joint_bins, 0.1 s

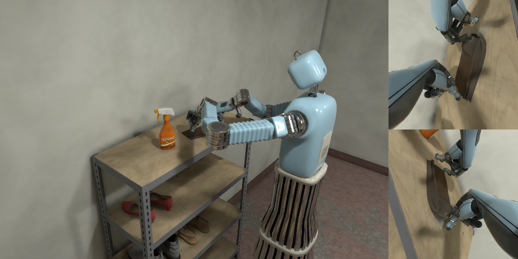R joints 58 12 -41 111 11 -114 25, 500 42 1246, 7 -43 -90, 92 37 -10, 13, tips 17 63 127, 16 114 127, 7 70 82, -10 64 71, -21 60 63. L joints 59 78 -52 114 65 -54 3, 549 219 1246, 19 40 -90, -73 66 14, 12, tips 17 -63 127, 16 -114 127, 7 -70 81, -9 -63 71, -20 -60 62. Torso joints 613. Camera -454 1358 2027, 58 -67 -46, -75 -66 1

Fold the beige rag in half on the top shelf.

132 128 132 125 131 127 125 26 128 128 128 128 128 128 128 128 128 128 128 128 128 128 128 133 126 129 124 132 124 125 26 128 128 128 128 128 128 128 128 128 128 128 128 128 128 128 128
